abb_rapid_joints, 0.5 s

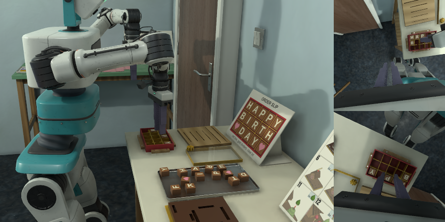R joints 103 3 -110 98 -79 69 67, 372 46 56, 0 1 -100, -41 91 0, 33. L joints 146 70 -118 141 -60 93 76, 260 260 218, 0 0 -100, 16 -99 0, 14. Torso joints 380. Base. Camera 335 -1200 562, 5 94 -33, 100 -5 2
T_ROB_R: MoveAbsJ [102.8,2.9,-110.2,97.7,-79.4,68.9,66.6], vmax, fine, tool0;
T_ROB_R: g_MoveTo 33.3;
T_ROB_L: MoveAbsJ [146.0,70.5,-117.8,140.7,-59.5,93.3,75.8], vmax, fine, tool0;
T_ROB_L: g_MoveTo 13.5;
Set_torso [380.3];
Set_base [0.0,0.0,0.0];

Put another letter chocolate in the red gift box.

T_ROB_R: MoveAbsJ [102.8,24.5,-112.8,104.0,-82.5,70.5,22.0], vmax, fine, tool0;
T_ROB_L: MoveAbsJ [145.9,70.5,-117.9,140.7,-59.6,93.3,75.8], vmax, fine, tool0;
Set_base [0.1,0.0,0.0];
